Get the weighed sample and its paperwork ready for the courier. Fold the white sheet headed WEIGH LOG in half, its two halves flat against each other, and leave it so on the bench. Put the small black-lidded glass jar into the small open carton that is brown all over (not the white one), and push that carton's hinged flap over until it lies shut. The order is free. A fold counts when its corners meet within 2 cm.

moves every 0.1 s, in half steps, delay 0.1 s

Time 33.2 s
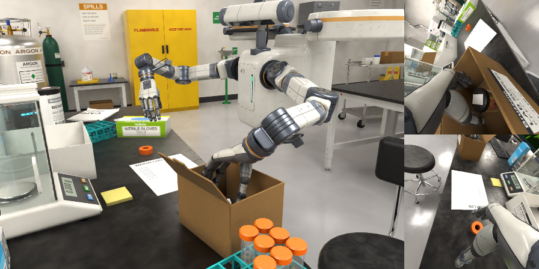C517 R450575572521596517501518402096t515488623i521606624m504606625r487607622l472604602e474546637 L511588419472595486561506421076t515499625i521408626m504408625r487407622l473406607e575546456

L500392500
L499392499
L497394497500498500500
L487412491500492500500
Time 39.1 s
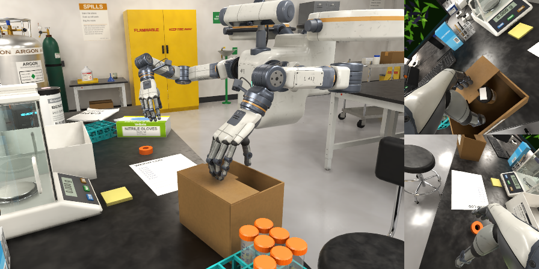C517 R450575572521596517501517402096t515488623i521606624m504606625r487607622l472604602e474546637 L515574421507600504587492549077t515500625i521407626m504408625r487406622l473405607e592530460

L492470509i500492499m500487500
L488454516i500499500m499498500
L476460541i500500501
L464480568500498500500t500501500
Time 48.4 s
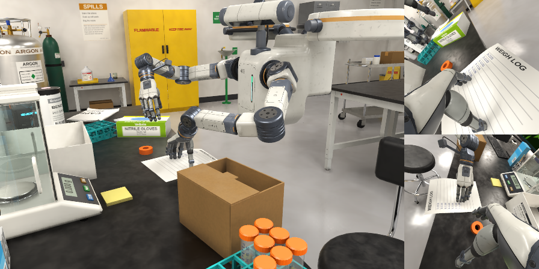C517 R450575572521596517501517402096t515488623i521606624m504606625r487607622l472604602e474546637 L478612521499600501550501414096t515509623i521396625m504394625r487393622l472396602e544562464

L511482502t500500501
L517464505t500503500
L523452508
L526448507t500502499
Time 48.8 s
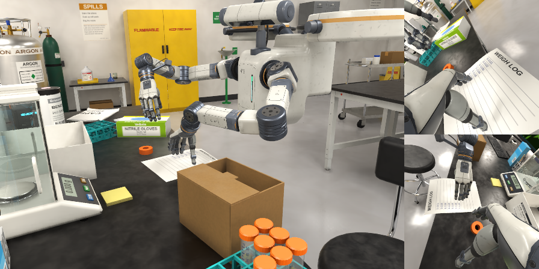C517 R450575572521596517501517402096t515488623i521606624m504606625r487607622l472604602e474546637 L482605522499600501551502414096t515511623i521396625m504394625r487393622l472396602e546559462

L521456506
L514470505
L509482502
hold
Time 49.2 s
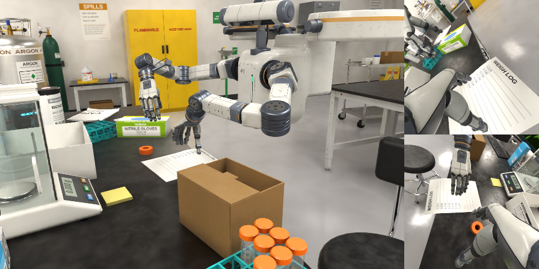C517 R450575572521596517501517402096t515488623i521606624m504606625r487607622l472604602e474546637 L485598524499600502551502414096t515512623i521396625m504394625r487393622l472396602e548556460

hold
hold
Lt503498501i500497499
Lt529480503i501488495m500493499r500497499
Lt554450492i503473484m500480496r499488496l498497498
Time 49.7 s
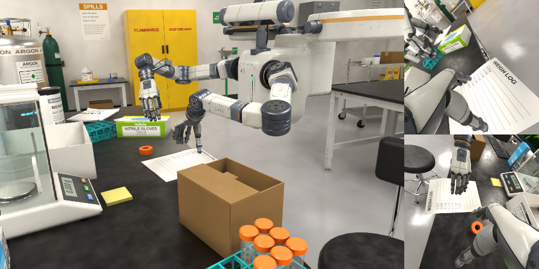C517 R450575572521596517501517402096t515488623i521606624m504606625r487607622l472604602e474546637 L485598523499600502551502414096t518511623i521394624m504394625r487393622l472396602e548556460

Lt554424472i505468478m501466487r497477489l494491493
Lt520414455m501468484r496473484l490483485
Lt487433461m501479487r496477482l491484485
Li501495495m500488489l494490489
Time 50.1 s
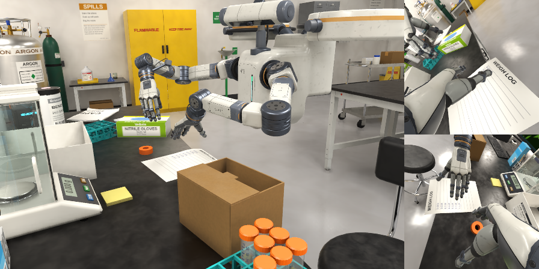C517 R450575572521596517501517402096t515488623i521606624m504606625r487607622l472604602e474546637 L485598523499600502551502414039t573412583i526361603m505353609r483362605l463382591e548556460

Li500499499m500493493r499493492
Lt492495498i500500499l499497496
Rt504502501i500502499 Li500500499l499498497
Rt530521502i501510496m500507499r500502499 Li500500499
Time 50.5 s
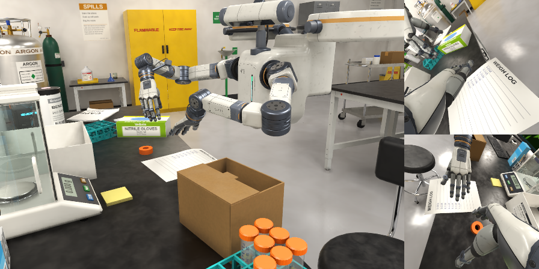C517 R450575572521596517501517402096t515488623i521606624m504606625r487607622l472604602e474546637 L485598524499600502551502414029t557397575i526361603m505346602r482356597l461379588e548556460

Rt555551491i503526485m500518496r499512496l498503498 Lt499499499i501496496l499498497
Rt553577471i505533478m500531489r497520491l494509493 Li501494493
Rt518586455i504527478m500531485r496531480l490517485
Rt488565462i503516484m501522486l491516485
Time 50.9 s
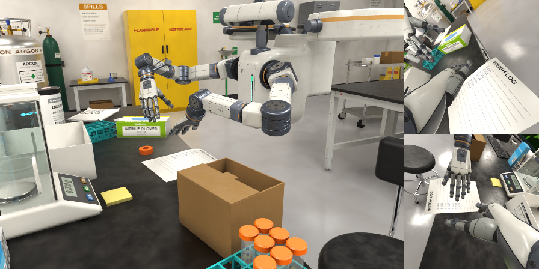C517 R450575572521596517501518402056t580567597i525637604m504638615r485630611l466612597e474546637 L485598523499600502551502414029t556396574i527359600m505346602r482355597l460380588e548556460

Rt479535479i501505494m501512490r498513489l494510489 Li500500499
Rt488511494i501500500m500507494r499502498l498502497
Rt495499505i501495505m500482512r500492507l499502498 Li500500499
Rt492491512i502487512m500430520r502452521l501481512 Li500496495
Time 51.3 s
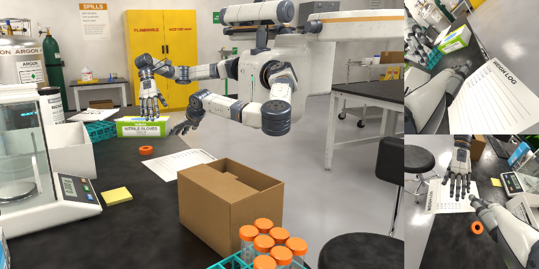C517 R450575572521596517501517402030t560600576i527641601m504650605r483641601l461619590e474546637 L485598523499600502551502414027t556396574i526361603m505346602r482355597l460380588e548556460

Rt484485515i503480515m501397486r506408499l509439511
Rt477483512i502477514m501419443r507412457l516420480
Rt481489505m501464443r504452441l513444452
Rt491494501i499490504r502489463l509482457 Li501497496
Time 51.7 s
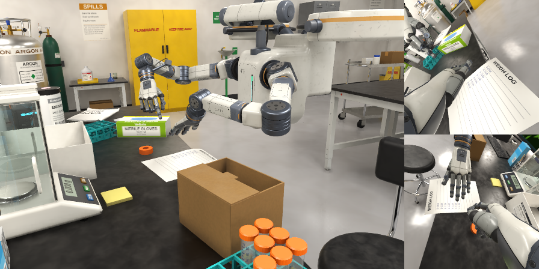C517 R450575572521596517501518402000t539584594i529616619m506540580r489540585l473542586e474546637 L485598523499600502551502414028t556396574i526360601m505346602r482355597l460379588e548556460

Rt496497500m500501492r500499488
Rt498497502r500500494l501501495
Rt500497502 L503502503
Rt501498500r500500498 L512504505503500500500i500497496
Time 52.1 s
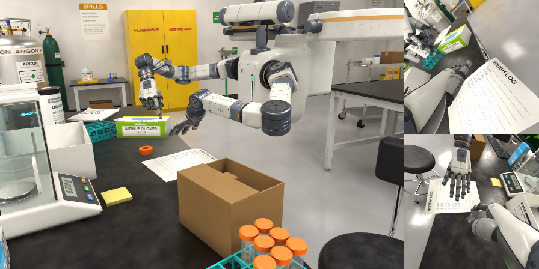C517 R450575572521596517501517402000t532579595i528609621m505540564r490537559l478537555e474546637 L486598524499600502551502414028t556396574i527360601m505346602r482355597l460379588e548556460

Rt500499499r500500499 L523510510506500503500
L537520515509498505500
L552528523512498508500
L569536531516498509500
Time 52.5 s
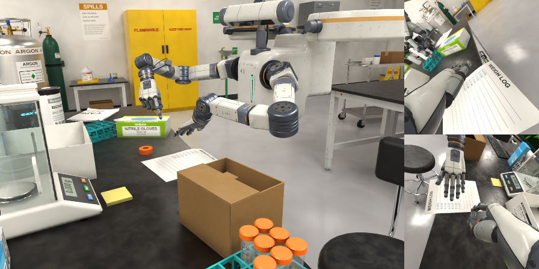C517 R450575572521596517501517402000t532578594i528609621m505541564r490537559l478537555e474546637 L491601527496600506551507414028t556396574i526360601m505346602r482355597l460379588e553557459

R500502497 L581542536517498511500
R501506490500500497500 L586544539520498511500
R503512479500500494500 L586544539520498511500
R507520463501498490500 L585544538520498511500
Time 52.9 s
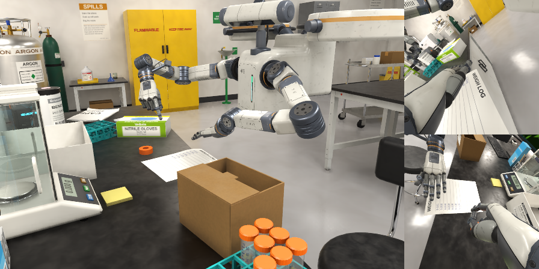C517 R450576570522596517501517402000t532578594i528609621m505541564r490537559l478537555e473547637 L509610535488597519551523417028t556396574i526360601m505346602r482355597l460379588e569557458

R509530446501498487500 L584546539519498512500
R510540430502498483500 L579550538520498513500
R511546420502498480500 L568562538522498512500
R514550415501498479500 L544582529519498509500
